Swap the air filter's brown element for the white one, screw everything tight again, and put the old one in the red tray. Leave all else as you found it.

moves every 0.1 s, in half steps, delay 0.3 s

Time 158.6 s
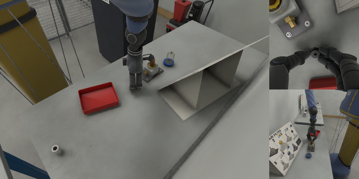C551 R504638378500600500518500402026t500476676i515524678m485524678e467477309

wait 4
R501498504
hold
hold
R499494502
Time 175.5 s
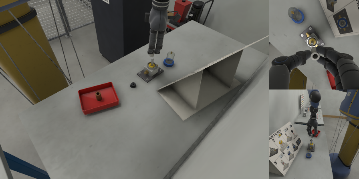C551 R527603401499600500501500400012t500482676i515514678m485518678e472475320

hold
hold
hold
hold
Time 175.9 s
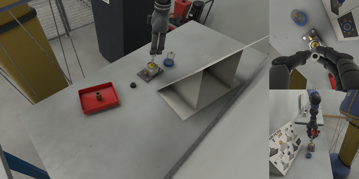C551 R528605402499600500502500400012t500482676i515514678m485518678e473476320

R497500503
hold
hold
hold
R500502500
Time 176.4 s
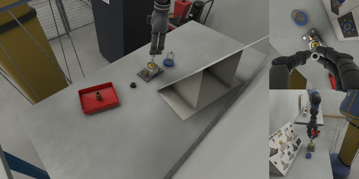C551 R528605402500600500502500400012t500482676i515514678m485518678e473476320

R501506496
R501510498
R499512502
R499514504
R499512502t500508498i500495499m500492497
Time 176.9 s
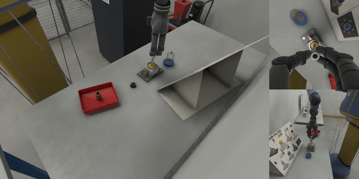C551 R528607401500600500502500400012t500482676i515514678m485518678e473477320

R499512502
R499514502
R499522504
R499526504
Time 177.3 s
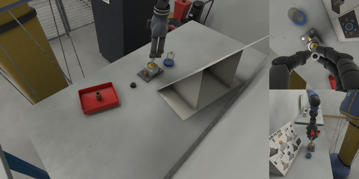C551 R528610401499600500502500400012t500482676i515514678m485518678e473479320

R501528504
R501528504
R499522504
R499514502
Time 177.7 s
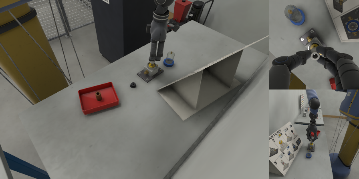C551 R528616402499600500502500400012t500482677i515514679m485518678e474483321

hold
hold
hold
hold
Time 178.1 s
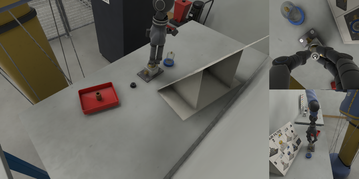C551 R528620402499600500502500400012t500482677i515514679m485517678e474486322

Rt500504499i500497499m500496499
Rt500501500i500499500m500499500
Rt500499500i500502500m500502500
Rt500497500i500503500m500503500
Rt500496500i500504500m500504500
Rt500492500i500512500m500508500
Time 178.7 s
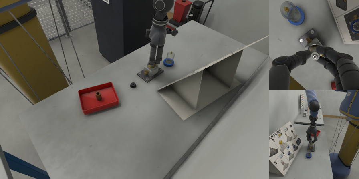C551 R528620402500600500502500400013t500481677i515514679m485518678e474486322

hold
Ri500508500m500504500
hold
hold
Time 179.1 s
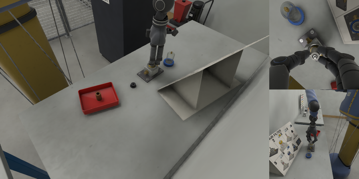C551 R528620402500600500502500400026t500475677i515522679m485524678e474486322

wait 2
R498478501t500496500i500504500m500504500
R498456501
R494444498500496500500i500503499
R484448491500494500500
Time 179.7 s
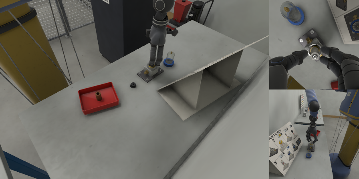C551 R528619402500600500502500400033t500472677i515527679m485527678e474485322

R460466466500488500500
R436494440500482500500
R425522428499478502500
R426542431499478502500
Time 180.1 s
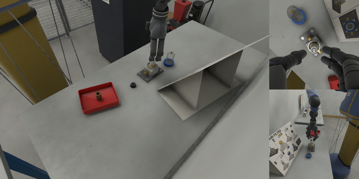C551 R526608399500600500505500400040t500468677i515530678m485530678e470477315

R436560442499478502500
R449568454500480500500
R469564472500484500500
R482550489500488500500
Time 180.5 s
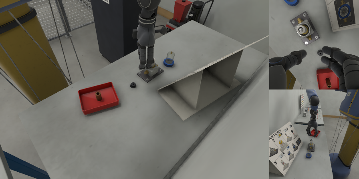C551 R510615384500600500521500402040t500468677i515531678m485530678e462480301

R492528498e501516502
hold
hold
hold
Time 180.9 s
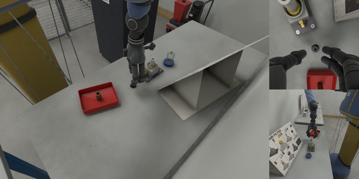C551 R504628379500600500532500405040t500468677i515531678m485530678e460486298

hold
hold
hold
R501496502
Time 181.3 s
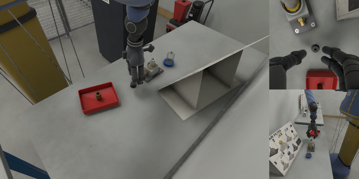C551 R504628378500600500532500405040t500468677i515531678m485530678e460485298

hold
hold
hold
R498524501
R496546501
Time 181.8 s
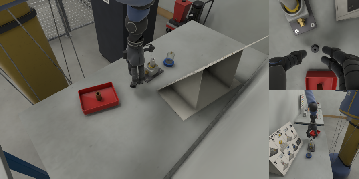C551 R504628378500600500532500405040t500468677i515531678m485530678e460485298

R496548501
R498534501
R499518504
hold
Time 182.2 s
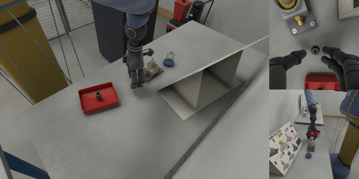C551 R504635378500600500532500405040t500468677i515531678m485530678e460491299

hold
hold
Rt500505499i500496500m500495499
Rt500506499i500495500
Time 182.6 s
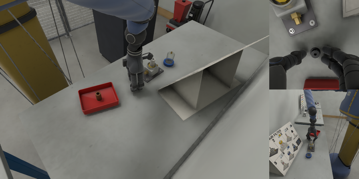C551 R504638378500600500532500405040t500468677i515531678m485530678e460493299

Rt500506500m500495500
Rt500505500i500495500m500496500
Rt500504500i500495500m500496500
Rt500505500m500495500
Rt500505500i500495500m500496500
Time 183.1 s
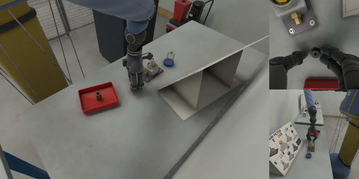C551 R504638378500600500532500405030t500474677i515526678m485526678e460493299

Rt500505500i500495500m500496500
Rt500505500m500495500
Rt500502500i500495500
Ri500499500m500499500
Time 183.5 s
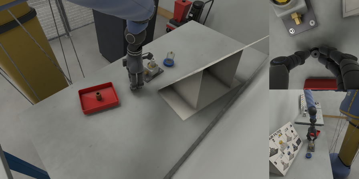C551 R504638378500600500532500405019t500480677i515521678m485521678e460492299

Rt500504498i500497499m500498499
Rt500508497i500496498m500496498
Ri500495498m500495498
R499494502t500508497i500494498m500494498
R499474502
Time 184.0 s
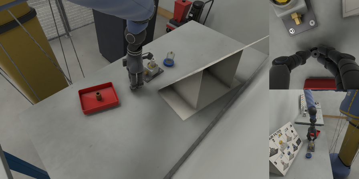C551 R504638378500600500532500405015t500482677i515518678m485519678e460492299

R501450504500498500500
R509426513500490500500
R518408524499484502500
R536408540498480501500
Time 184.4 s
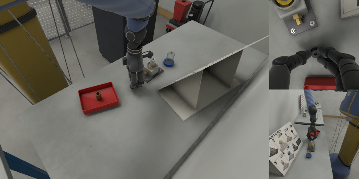C551 R504633378500600500532500405014t500482676i515518678m485519678e460489298

R550418556499480502500
R562432568499480502500
R567448571500480500500
R562468566500482500500
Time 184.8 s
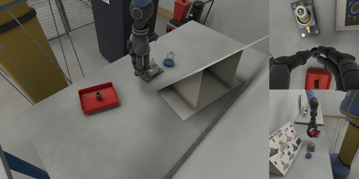C551 R511614386500600500545500411014t500482676i515518678m485519678e464476305

R552486557500484500500
R535506537498490499500
R517518520499494498500
R506514508
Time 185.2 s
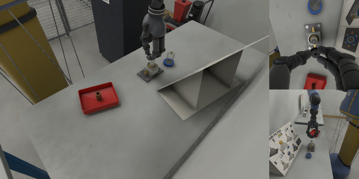C551 R525607399499600500557500418014t500482676i515518678m485519678e472471319

hold
hold
hold
hold
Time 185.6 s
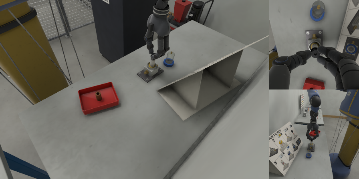C551 R528610402500600499559499419014t500482676i515518678m485519678e474473323

hold
R497500503
hold
hold
hold
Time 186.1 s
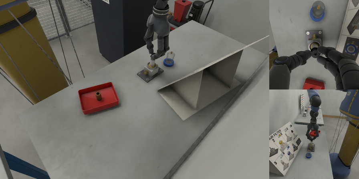C551 R527610402500600499559499419014t500482676i515518678m485519678e474473323

R497502503
R497504503
R497506503
R499506504
R499506504
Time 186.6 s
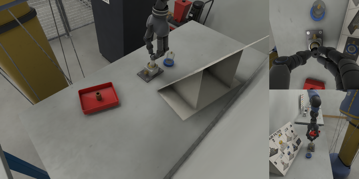C551 R527611402500600499559499419014t500482676i515518678m485519678e474474323

R499506502
R499506502
R499504502
hold
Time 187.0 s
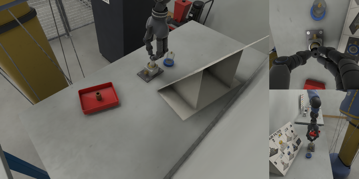C551 R527613402500600499559499419014t500482676i515518678m485519678e474475323

hold
R499502504500542500500
R501502504500584500500e497536489
R501502502502600501500
R501502502502602501500
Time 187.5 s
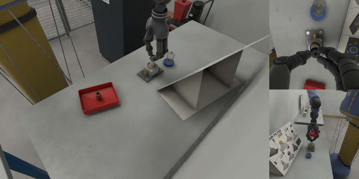C551 R527613402500600499549499413014t500482676i515518678m485519678e474477322

R501502502500602500500
R501502502499602502500
R499502502499600502500
R499502502500602500500
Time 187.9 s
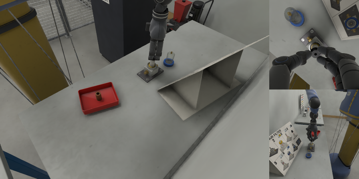C551 R528613402500600500476500403014t500482676i515518678m485518678e473486319

R499502502500602500500
R500502500500602500500
R498502499500600500500
R498500501498600499500e496530499
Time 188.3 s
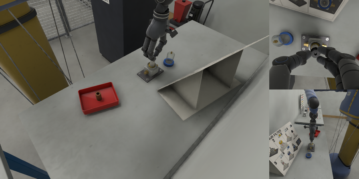C551 R528613402500600500416500446013t500482676i515518678m485518678e471495317

R498502501499598502500
R498500501500596500500
R498500501500598500500
R498500501500596500500
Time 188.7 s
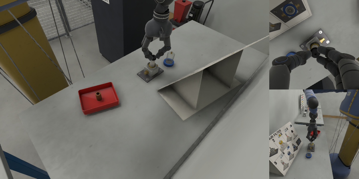C551 R528613401500600500401500517013t500482676i515517678m485518678e469501316

R498500501500594500500
R496500501499590502500e500498500
R496500501499592502500e504484501
R497500503498596499500
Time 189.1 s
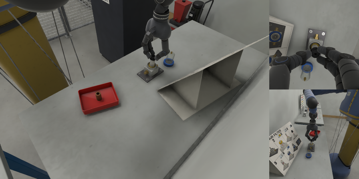C551 R528613400500600500437500577013t500482676i515517678m485518678e468508314

R495500503500594500500e497510497
R496500501500590500500e501492498
R496500501500588500500
R497500503500586500500e496514499
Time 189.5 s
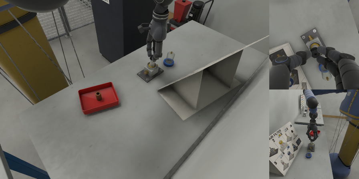C551 R527613400500600500502500600013t500482676i515517678m485518678e468507314

R497500503500586500500e502490501
R497500503500588500500e505486504
R497500503500592500500
R497500503500594500500e498516501
